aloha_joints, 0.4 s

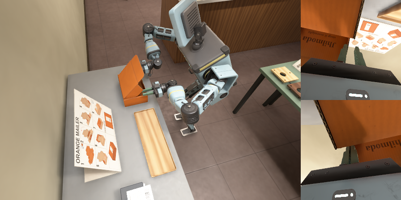R joints 132 31 -118 128 -1 -94 115, 581 -121 117, 100 -1 -8, 1 100 2, 2. L joints 126 38 -112 135 -6 -95 105, 550 136 122, 100 -3 -8, 3 100 2, 22. Torso joints 324. Base. Camera 706 850 1000, -17 -58 -80, -96 27 1
[2.199, 0.671, -1.955, 2.364, -0.113, -1.659, 1.837, 0.20, 2.310, 0.542, -2.066, 2.230, -0.019, -1.648, 2.009, 0.02, 0.324, 0.000, 0.000, 0.000]

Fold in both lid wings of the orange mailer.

[2.406, 0.875, -2.013, 2.395, 0.065, -1.323, 1.631, 0.19, 2.320, 0.545, -2.056, 2.233, -0.003, -1.662, 2.003, 0.01, 0.319, 0.000, 0.000, 0.000]
